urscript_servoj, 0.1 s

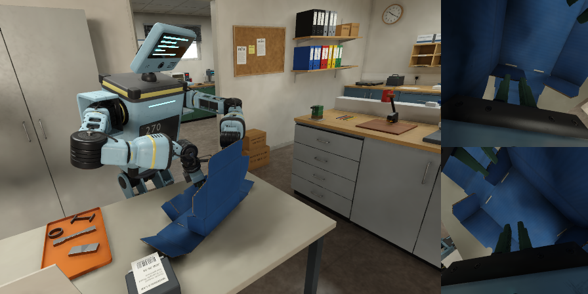R joints 100 43 -101 110 84 -60 13, 444 -127 107, 4 29 -96, 81 -56 -14, 15. L joints 100 8 -100 75 87 -79 -23, 499 3 92, -3 0 -100, -100 1 3, 20. Torso joints 475. Base. Camera 989 -764 607, -53 77 -35, 83 55 -5
servoj([1.7515, 0.7428, -1.7608, 1.9116, 1.4733, -1.0548, 0.2229]) # right
rq_move(220) # right
servoj([1.7386, 0.1400, -1.7413, 1.3083, 1.5238, -1.3711, -0.4021]) # left
rq_move(210) # left
set_torso([0.475])
set_base([0.000, 0.000, 0.0000])

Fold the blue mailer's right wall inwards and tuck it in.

servoj([1.7986, 0.8317, -1.7715, 2.0273, 1.4312, -1.1816, 0.6130]) # right
rq_move(234) # right
servoj([1.7147, 0.1132, -1.7143, 1.2186, 1.6129, -1.4395, -0.4800]) # left
rq_move(178) # left
